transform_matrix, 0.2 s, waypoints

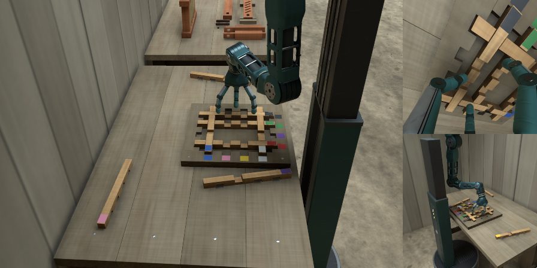R 190 -226 53, 1 13 -99, 1 99 13, 94, tips 0 -14 153, 66 38 153, -66 38 153. Base. Camera 199 1083 890, 8 -80 -60, -100 -7 -4
matrix: -1.000 0.013 0.006 0.190 0.013 0.991 0.134 -0.226 -0.004 0.134 -0.991 0.053; gripper: 0.094; thumb: 0.000 -0.014 0.153; index: 0.066 0.038 0.153; middle: -0.066 0.038 0.153
base: 0.000 0.000 0.000

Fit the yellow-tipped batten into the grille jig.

matrix: -1.000 0.012 0.005 0.190 0.013 0.991 0.137 -0.225 -0.003 0.137 -0.991 0.067
